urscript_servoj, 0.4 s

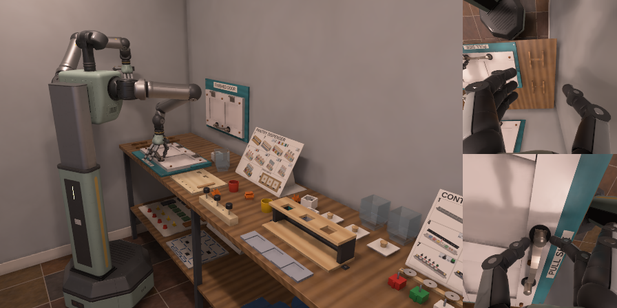R joints 86 53 -120 133 -65 -24 1, 322 -235 882, 0 1 -100, -96 28 0, 31, tips 0 -25 145, 23 100 132, 0 24 146, -23 102 129. L joints 139 19 -132 82 -76 49 12, 578 191 1272, -1 0 -100, 63 77 -1, 76, tips 0 48 145, 23 -46 147, 0 -46 146, -23 -46 147. Torso joints 823. Base. Camera -1442 -1523 1619, 86 39 -32, 41 -91 0
servoj([1.4973, 0.9245, -2.0941, 2.3133, -1.1408, -0.4185, 0.0223]) # right
rq_move(191) # right
set_thumb([0.000, -0.025, 0.145]) # right
set_index([0.023, 0.100, 0.132]) # right
set_middle([0.000, 0.024, 0.146]) # right
set_ring([-0.023, 0.102, 0.129]) # right
servoj([2.4315, 0.3245, -2.3108, 1.4323, -1.3349, 0.8538, 0.2096]) # left
rq_move(101) # left
set_thumb([0.000, 0.048, 0.145]) # left
set_index([0.023, -0.046, 0.147]) # left
set_middle([0.000, -0.046, 0.146]) # left
set_ring([-0.023, -0.046, 0.147]) # left
set_torso([0.823])
set_base([0.000, 0.000, 0.0000])

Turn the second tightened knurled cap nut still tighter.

servoj([1.4970, 0.9323, -2.0945, 2.3157, -1.1400, -0.4185, 0.0186]) # right
rq_move(209) # right
set_thumb([0.000, -0.020, 0.145]) # right
set_index([0.023, 0.102, 0.129]) # right
set_middle([0.000, 0.020, 0.146]) # right
set_ring([-0.023, 0.102, 0.130]) # right
rq_move(100) # left
set_thumb([0.000, 0.048, 0.144]) # left
set_base([0.000, 0.000, 0.0006])
